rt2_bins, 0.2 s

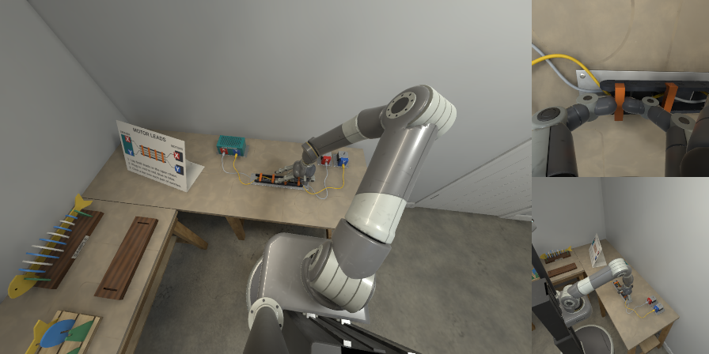R 534 60 830, -1 7 -100, -1 100 7, 5, tips 0 -17 156, 30 125 157, 0 12 159, -30 126 156. Base. Camera 8 167 1693, 52 8 -85, 15 -99 0

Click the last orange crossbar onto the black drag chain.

0 128 128 125 128 128 128 255 128 128 128 128 128 128 128 128 128 128 128 128 128 128 128
